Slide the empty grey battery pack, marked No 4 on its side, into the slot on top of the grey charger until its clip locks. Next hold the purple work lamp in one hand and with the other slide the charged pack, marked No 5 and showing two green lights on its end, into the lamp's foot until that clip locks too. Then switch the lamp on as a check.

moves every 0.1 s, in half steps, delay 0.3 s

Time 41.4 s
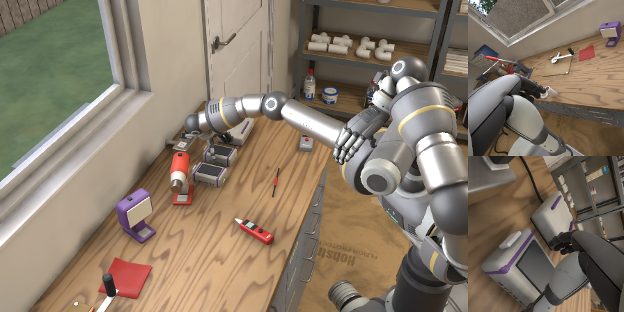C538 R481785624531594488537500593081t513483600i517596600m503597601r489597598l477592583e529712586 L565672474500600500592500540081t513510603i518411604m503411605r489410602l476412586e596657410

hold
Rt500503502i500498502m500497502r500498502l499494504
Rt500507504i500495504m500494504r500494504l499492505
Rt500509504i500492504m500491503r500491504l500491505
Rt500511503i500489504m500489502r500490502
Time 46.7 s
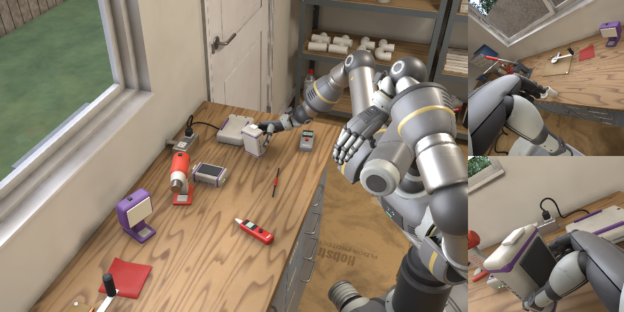C538 R515771621441542431426506567069t512497605i518579606m503579605r490579602l477573592e597691610 L565672474500600500592500540081t513510603i518411604m503411605r489410602l476412586e596657410

R502522499t503545497i499474499
R500508500
hold
hold
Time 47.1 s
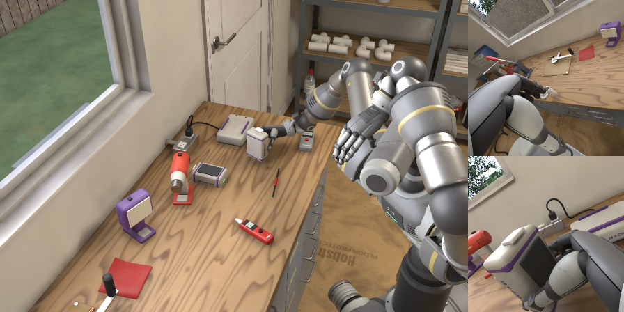C538 R517776620441534426422500562069t512497605i518579606m503579605r490579602l477573592e596699613 L565672475500600500592500540081t513510603i518411604m503411605r489410602l476412586e596657410

R500500500
R501514502498498501500
R499526504499496503500
R499528503499496503500
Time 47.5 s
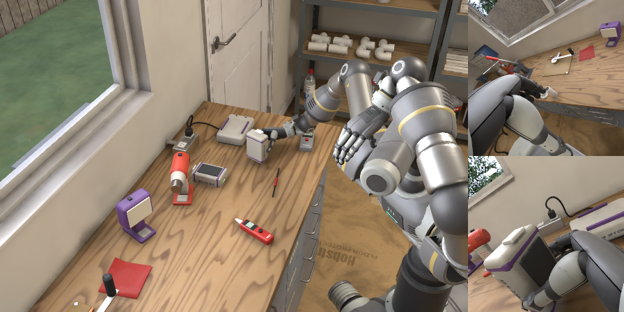C538 R517777620441533426422500562069t513497605i517579606m503578605r490579602l477573592e595700613 L565672475500600500592500540081t513510603i518411604m503411605r489410602l476412586e596657410

R500520500
R500508500
R500502500
hold
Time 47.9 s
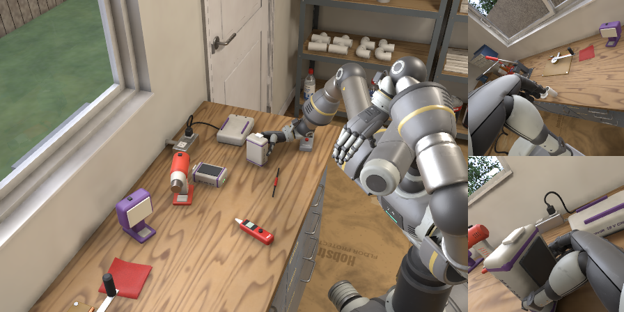C538 R517781621443532425420499560069t513497605i517579606m503578605r490579602l477573592e592704614 L565672475500600500592500540081t513510603i518411604m503411605r489410602l476412586e596657410

hold
Rt500523501i500487500m500489499r500495500
Rt499500500i499500500m499500500r499500500
Rt500500499i500501500m500501500r500501500l500501500
Rt500501500
Rt500501500i500501500m500501500r500501500l500501500
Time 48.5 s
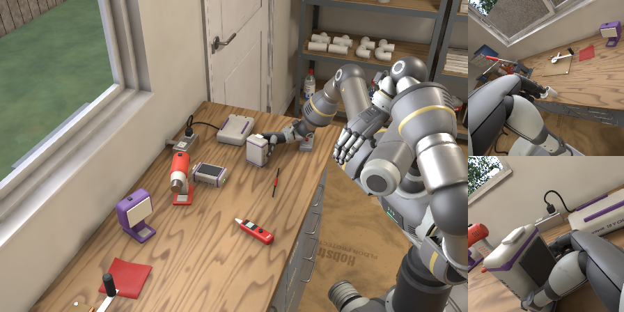C538 R517783621443532425420499560069t514496605i517579606m503578606r490578602l477573592e591705615 L565672474500600500592500540081t513510603i518411604m503411605r489410602l476412586e596657410

Rt500499500m500501500r500502500l500502500
Rt498496498i500505500m500505500r500505500l500505498
Rt499488494i500514496m500512499r500510499l500507497
Rt499485493i501516494m500515496r500515496l500511495
Rt498490495i501509496l499514492
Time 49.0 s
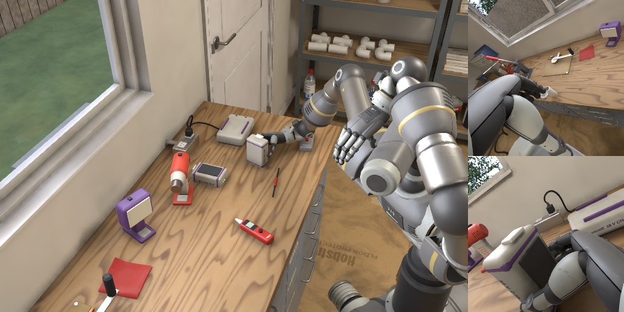C538 R517783621443532425420499560075t514493604i517581606m503580605r489580602l477575592e591705615 L565672474500600500592500540081t513510603i518411604m503411605r489410602l476412586e596657410

Rt500496498i501505497l500512493
Rt501500500
Rt501502501i500501498
Rt503502501i500502498l499503498
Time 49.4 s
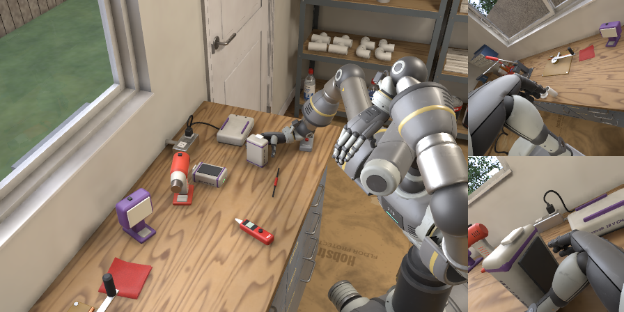C538 R517783621443532425420499560081t512479597i518595602m503595602r489595599l477585587e591705615 L565672474500600500592500540081t513510603i518411604m503411605r489410602l476412586e596657410

Rt502502501i500502498l499503498
Rt500502502i500503498
Rt499501501i500503498
R506498504i500503498
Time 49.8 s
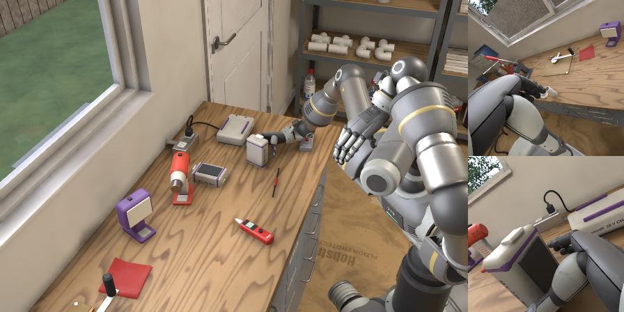C538 R517783621443532425420499560081t513480598i518593602m503597602r489597598l477592583e591705615 L565672474500600500592500540081t513510603i518411604m503411605r489410602l476412586e596657410

R515494514t499500500i500503498
R526486525504500499500t499500500i500503498
R531476534507500495500i500503498
R526470531513500489500i500503498
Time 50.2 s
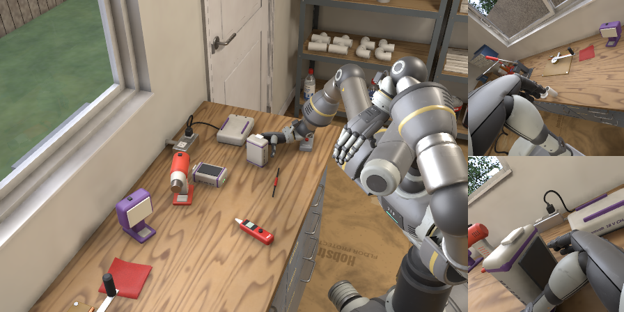C538 R517783621443532425420499560081t513482600i518593603m503597602r489597598l476594581e592705615 L565672474500600500592500540081t513510603i518411604m503411605r489410602l476412586e596657410

R512468517522500484500i500504498
R503466503527500480500
R500464500530500477500
R500464500530500477500i500503498
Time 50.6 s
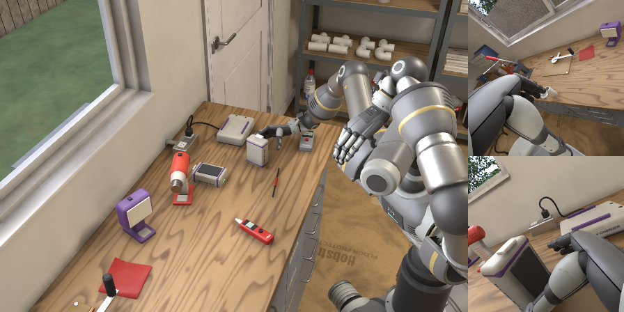C538 R523778627444539427420499560081t513482600i517593603m503597602r489597598l476594581e594700613 L565672475500600500592500540081t513510603i518411604m503411605r489410602l476412586e596657410

R499466498530500477500
R499468498528500477500
R497470497528500477500
R493472492530500477500
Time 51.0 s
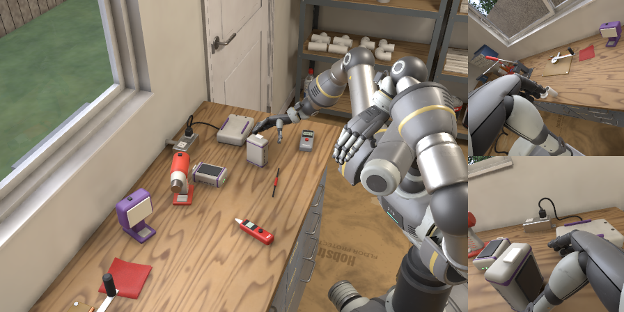C538 R524772628451559436420499560081t513482600i517594602m503597602r489597598l476594581e595685607 L565672474500600500592500540081t513510603i518411604m503411605r489410602l476412586e596657410

R489476487531500479500
R488480483529500479500
R484484480528500477500
R481486477530500477500
